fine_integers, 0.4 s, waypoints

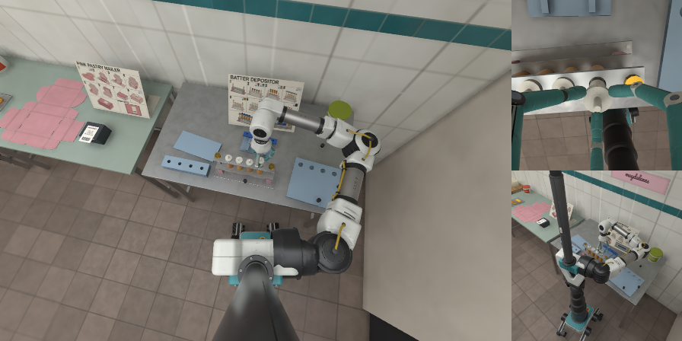R 427 -26 227, -1 1 -100, -73 -68 0, 30, tips 0 -21 198, 20 12 199, -18 11 198. Base. Head 0 69. Camera 37 -6 1098, 36 0 -93, 0 -100 0
42684,-2565,22744,-28769,12577,163,3043,0,-2103,19825,1961,1172,19874,-1807,1065,19827,0,0,0,0,11976

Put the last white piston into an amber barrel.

42620,-2561,18307,-28760,12575,147,1513,0,-1043,19502,635,203,19371,-683,390,19422,-1,-1,1,0,11974
